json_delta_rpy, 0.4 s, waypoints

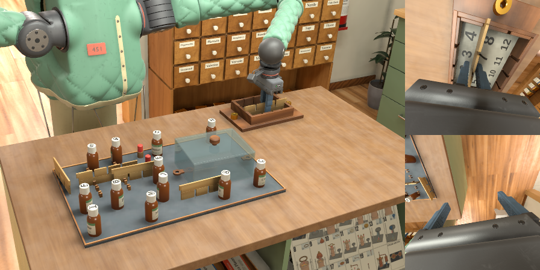R 598 -619 284, 0 0 -100, 0 -100 0, 110. L 577 390 43, 0 0 -100, -99 11 0, 16. Base. Camera 1794 -727 861, -71 50 -50, 56 83 4

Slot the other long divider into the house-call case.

{"right": {"position": {"x": -0.1, "y": 0.2, "z": 0.2}}, "left": {"position": {"x": 0.7, "y": -9.6, "z": 51.5}, "rotation": {"roll": 0.0, "pitch": 0.0, "yaw": -2.7}}}
